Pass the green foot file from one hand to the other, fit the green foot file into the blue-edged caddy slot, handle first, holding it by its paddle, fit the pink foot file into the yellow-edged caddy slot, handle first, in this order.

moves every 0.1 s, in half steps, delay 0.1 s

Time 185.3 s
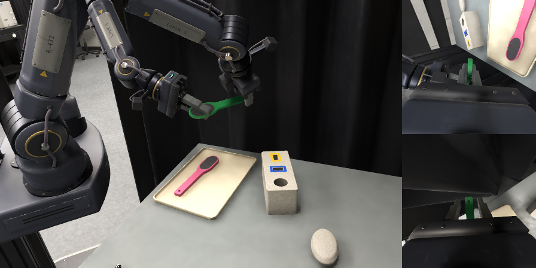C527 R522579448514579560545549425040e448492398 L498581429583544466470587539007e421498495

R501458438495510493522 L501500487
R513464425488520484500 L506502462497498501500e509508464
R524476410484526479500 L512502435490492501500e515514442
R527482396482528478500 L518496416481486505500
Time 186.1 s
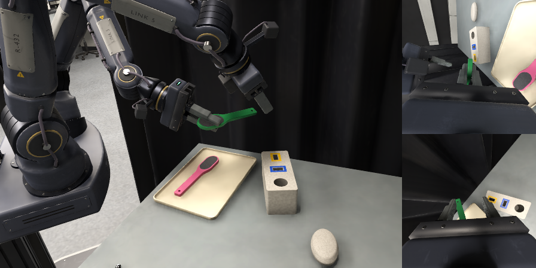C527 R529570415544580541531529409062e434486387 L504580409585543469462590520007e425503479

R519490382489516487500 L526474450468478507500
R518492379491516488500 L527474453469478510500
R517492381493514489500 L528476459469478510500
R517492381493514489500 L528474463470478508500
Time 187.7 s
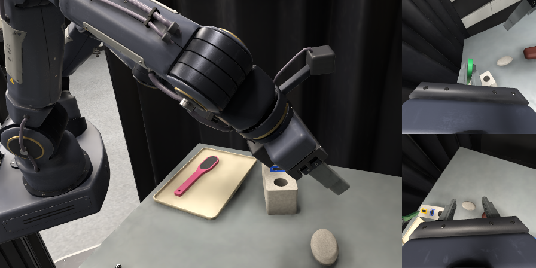C527 R540567342565574517512513402062e444493375 L528564386588546486461551423007e434522459

L520492514470478508500
L518494517470478508500
L519494520470478508500
L517498523469478510500
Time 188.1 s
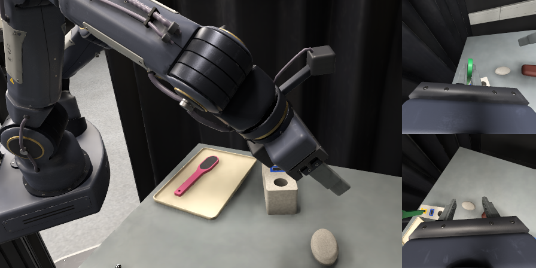C527 R540567342565574517512512402062e444493375 L533562389587549489472530409007e436526458

L515502522470478508500
L512504523473480507500
L509508517478484506500
L503510511486490504500
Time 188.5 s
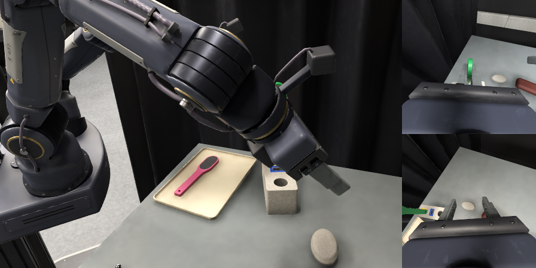C527 R540567342565574517512512402062e444493375 L537563393585552492485508401007e437528459

L500510504492496502500
L499506502497498501500
hold
hold
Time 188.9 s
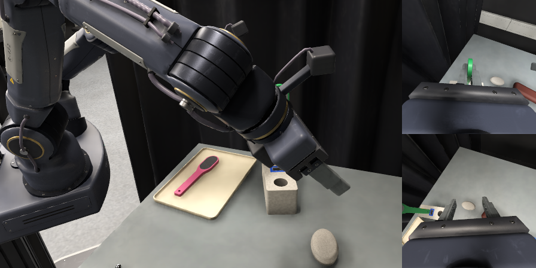C527 R540567342565574517512512402062e444493375 L538565395584553492490500400007e438529459

L496498502498500499500
hold
hold
hold
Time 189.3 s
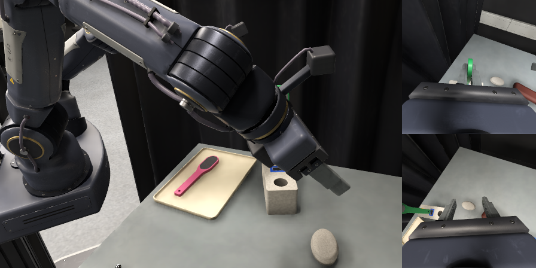C527 R540567342565574517512512402062e444493375 L538565394584553492490500400007e438529459

L495504501
L495510501
L496512502
L496512502
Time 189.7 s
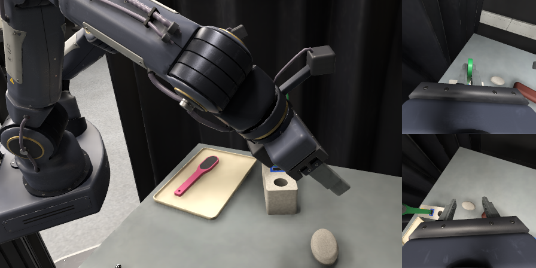C527 R540567342565574517512512402062e444493375 L538567394584553492490500400007e438529460

L496512502
L497512501
L497516501
L497522501
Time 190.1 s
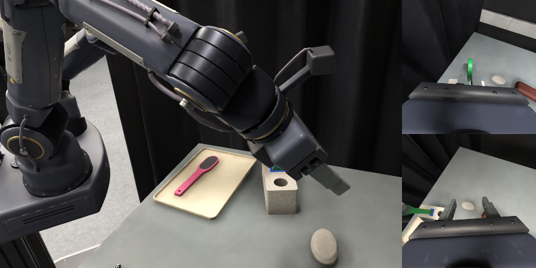C527 R540567342565574517512512402062e444493375 L538570395584553492490500400007e438529460

L496528502
L496532502
L496532502e509518501
L497530501
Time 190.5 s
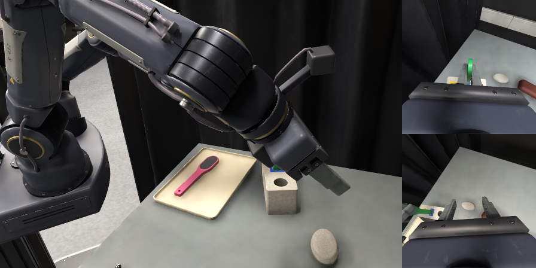C527 R540567342565574517512512402062e444493375 L538576394584553492490500400007e439531459

L497528501
L497520501
L496512502
L496508502
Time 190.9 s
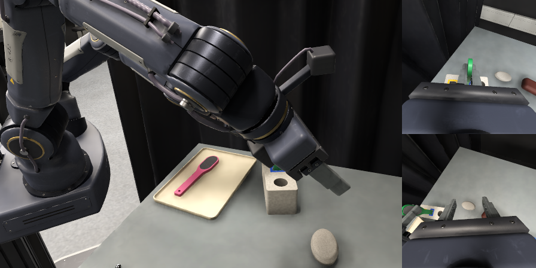C527 R540567342565574517512512402062e444493375 L538582394584553492490500400007e440533459

hold
L497500501
hold
hold
L497498501500500500523
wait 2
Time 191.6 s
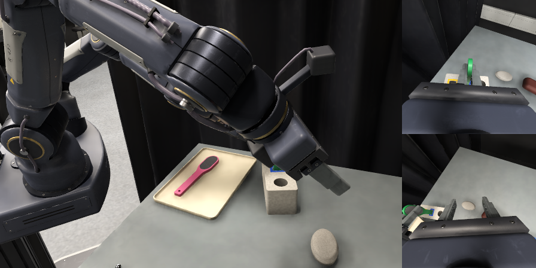C527 R540567342565574517512512402062e444493375 L538583395584553492490500400007e440534459

hold
hold
hold
L482488503
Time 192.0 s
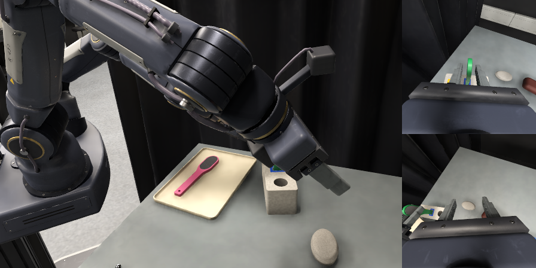C527 R540567342565574517512512402062e444493375 L538583394584553492490500400030e440534459

L456472509
R495496518 L443460516506504494500
R491494543499500502500 L447460520515510486500
R486494573499498502500 L458466522524516479540
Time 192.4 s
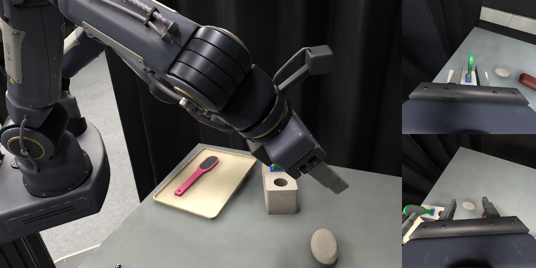C527 R540567344565574517512512402062e443493375 L530577396586551492488503401030e438526463

R481494593498496503500 L465472524526518478540
R475496608494494506500 L465478529531518483540
R472500613491492511500 L462482534533516487540
R468506613489488515500 L457486540534516492527e479460529
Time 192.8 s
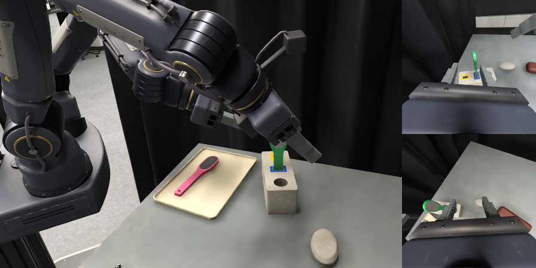C527 R536567363562577517515510402062e435488378 L523572401591541489478525406060e432515467

R462510610487486518500 L450490547534516497500
R459512608484482521500 L447494557536514502500
R455516608483480522500 L443498564535514506500
R455518603482478524500 L439504571535514511500
